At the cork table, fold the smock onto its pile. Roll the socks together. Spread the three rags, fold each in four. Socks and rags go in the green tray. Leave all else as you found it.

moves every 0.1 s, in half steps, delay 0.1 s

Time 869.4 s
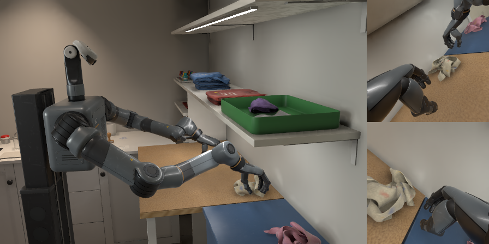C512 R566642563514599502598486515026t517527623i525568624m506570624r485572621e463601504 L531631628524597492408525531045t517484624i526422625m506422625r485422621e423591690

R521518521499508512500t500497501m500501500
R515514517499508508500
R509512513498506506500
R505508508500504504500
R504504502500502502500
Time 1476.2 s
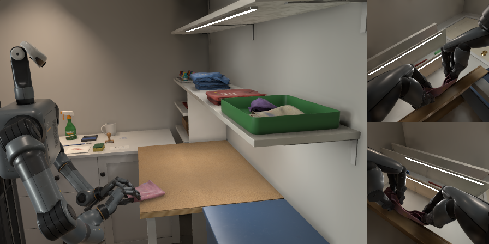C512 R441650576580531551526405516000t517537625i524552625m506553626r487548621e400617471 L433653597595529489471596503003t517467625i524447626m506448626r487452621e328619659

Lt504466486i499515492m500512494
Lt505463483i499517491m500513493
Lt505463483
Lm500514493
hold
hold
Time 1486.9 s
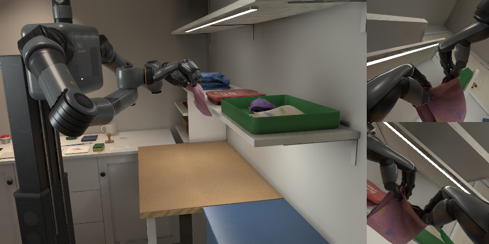C512 R503530542578562509561421507000t517537625i524552625m506553626r487548621e427536451 L506529564562562452451578538000t517463624i524447625m506447627r487452621e423524675

R498498502
R500494500 L500496500
R502488496 L502488498
R502480494500500498500 L502478494498500498500
R505470492 L505468492
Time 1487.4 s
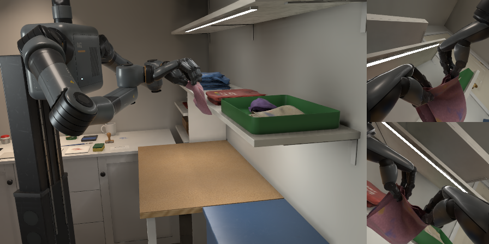C512 R503528542579561509561421507000t517537625i524552625m506553626r487548621e427535451 L506527564562562452451579538000t517463624i524447625m506447627r487452621e424523675

R507458488500500496500 L507458490498500498500
R509450485500500496500e509474487 L511448487496498496500
R515446481500498496500 L515446483496498496500
R522448475500498496500 L520446477496498496500
R528456470500498496500 L528454472e555486482
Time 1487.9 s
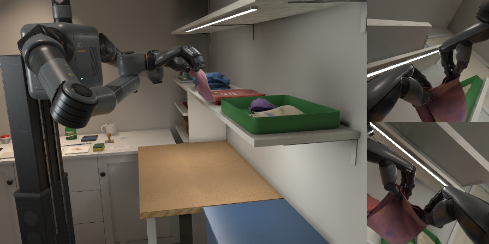C512 R505517539580559510558419507000t517537625i524552625m506553626r487548621e429530448 L509516561564559451453581536000t517463624i524447625m506447627r487452621e432519674

R534470464 L534470466498498498500e560494474
R543482461500498498500 L541482463498496500500e558506466
R547490459500496498500 L543488463500496500500
R549494459500496500500 L545492463500496500500
R549496461500496500500e489476481 L544496465500494500500
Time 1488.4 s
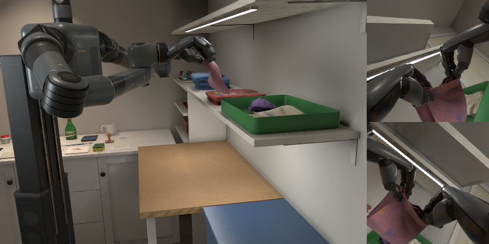C512 R517509529581557512557418509000t517537625i524552625m506553626r487548621e426522442 L520508550567557452453582533000t517463624i524447625m506447627r487452621e448519666

R549496463500494500500e491478485 L544498465
R549500463500494500500e491484489 L546498465500496500500
R549500463e495486492 L544498465500494500500
R549500463500496500500 L544500465500494500500
R549500461500494500500 L545500463500496498500
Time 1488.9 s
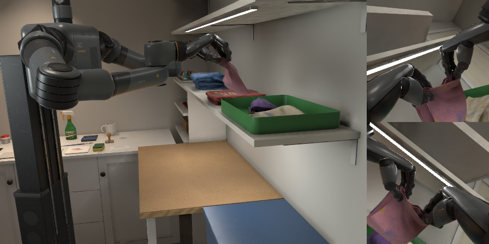C512 R530508519580558515556418511000t517538625i524552625m506553626r487548621e424517438 L533507540569558456451582531000t517463624i524447625m506447627r487452621e460522654

R549500459500494498500 L545500461500496498500
R549500459500494498500 L543502463500494500500
R549502461500494500500 L543502463500494500500e529498452
R549500461502494500500 L545502463500496500500
R549500461500494500500 L545500463500496500500
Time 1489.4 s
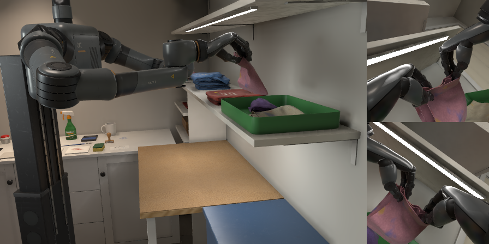C512 R543508509580557519555418514000t517538625i524552625m506553626r487548621e425517438 L544508531571557459451582529000t517463624i524447625m506447627r487452621e469523640

R549502463500494500500 L544502465500494500500
R548500465500494500500 L544502465500494500500
R548500465500494500500 L544502465500494500500
R550500465500492500500 L544502467500494500500e517492449
R552504467500492500500 L546504469500492500500e515488449
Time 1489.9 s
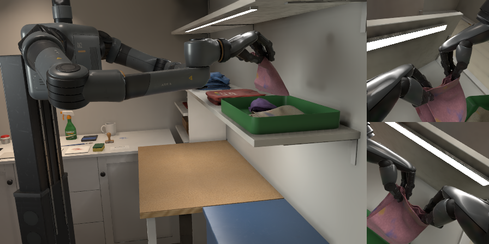C512 R558508498578558525555418518000t517538625i524552625m506553626r487548621e429518441 L558508520573558463449582526000t517463624i524447625m506447627r487452621e475523626

R552504469498492502500 L548506471500492502500e514488447
R554506472498492504500 L548508473502492504500e512486447
R554508472498490506500 L548512473502492506500e510484445
R550510475497490508500 L544512477501492508500
R544508479498492506500 L537510480502492506500
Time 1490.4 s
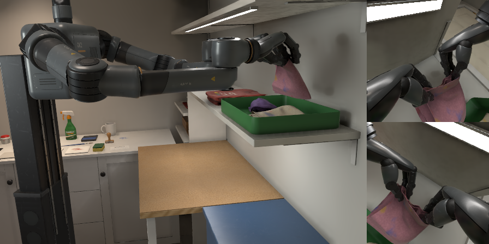C512 R573511490573561531556421524000t517538625i524552625m506553626r487548621e439515448 L571510512573561469444579523000t517463624i524447625m506447627r487452621e478518611

R535506484498494506500 L529508486502494504500
R525504490498496504500 L521506491502496504500
R514500495498498502500 L512504495
L506502500500498502500
hold
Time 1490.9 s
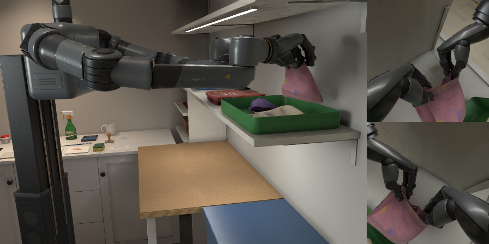C512 R580512487569564534558423528000t517537625i524552625m506553626r487548621e447510453 L577511508572564473440577522000t517463624i524447625m506447627r487452621e479515601

hold
hold
hold
hold
hold
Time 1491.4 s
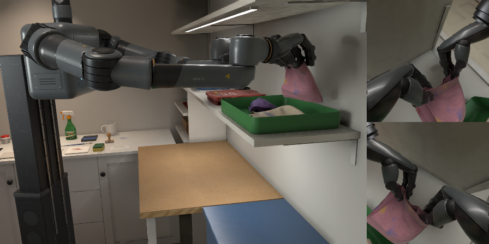C512 R580512487569564533558423528000t517537625i524552625m506553626r487548621e447510453 L577511509572564473440577522000t517463624i524447625m506447627r487452621e479515601

hold
L500500502
L500500502
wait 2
R500504498 L500504500
R502508496498500502500 L502508498502500502500
R502514494498500504500 L502514496
